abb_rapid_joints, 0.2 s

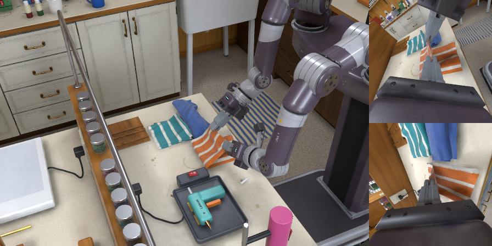R joints -29 25 72 68 39 -33 -104, 512 -28 878, 73 1 -69, -69 -1 -73, 3. L joints 11 70 18 75 -97 -68 157, 510 71 876, 17 -90 -39, -79 11 -60, 3. Torso joints 767. Base. Camera 948 925 1780, -25 -72 -64, -93 36 -4
T_ROB_R: MoveAbsJ [-28.9,24.7,71.6,67.7,39.0,-33.3,-104.2], vmax, fine, tool0;
T_ROB_R: g_MoveTo 2.7;
T_ROB_L: MoveAbsJ [11.5,69.9,18.4,75.5,-97.3,-68.0,156.9], vmax, fine, tool0;
T_ROB_L: g_MoveTo 2.7;
Set_torso [767.0];
Set_base [0.0,0.0,0.0];

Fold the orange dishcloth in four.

T_ROB_R: MoveAbsJ [-29.4,24.6,72.4,68.1,38.7,-33.6,-103.2], vmax, fine, tool0;
T_ROB_R: g_MoveTo 0.0;
T_ROB_L: MoveAbsJ [11.6,69.7,18.8,76.2,-98.1,-67.4,156.8], vmax, fine, tool0;
T_ROB_L: g_MoveTo 4.3;
Set_base [0.1,0.0,0.0];
